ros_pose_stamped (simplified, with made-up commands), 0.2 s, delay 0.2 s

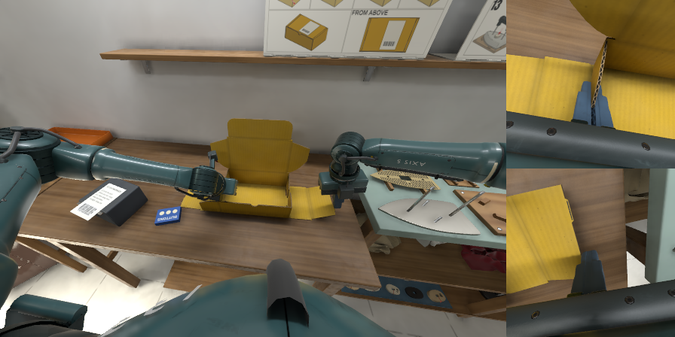R 458 -204 43, 1 -20 -98, 6 -98 20, 0. L 496 161 18, 61 -2 -79, -3 -100 0, 2. Base. Head 8 42. Camera 110 10 473, 74 10 -67, 14 -99 0
right_pose: {position: {x: 0.4581, y: -0.2038, z: 0.0434}, orientation: {x: 0.994, y: 0.029, z: 0.000, w: 0.101}}
right_gripper: {position: 0.0000}
left_pose: {position: {x: 0.4959, y: 0.1612, z: 0.0180}, orientation: {x: 0.947, y: -0.013, z: 0.321, w: 0.004}}
left_gripper: {position: 0.0022}
base: {forward: 0.0000, left: 0.0000, turn_left: 0.000}
head: {pan: 0.138, tilt: 0.734}

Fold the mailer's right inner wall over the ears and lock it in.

right_pose: {position: {x: 0.4586, y: -0.1790, z: 0.0659}, orientation: {x: 0.982, y: 0.029, z: 0.003, w: 0.189}}
left_pose: {position: {x: 0.4928, y: 0.1646, z: -0.0008}, orientation: {x: 0.952, y: -0.012, z: 0.306, w: 0.001}}
left_gripper: {position: 0.0000}
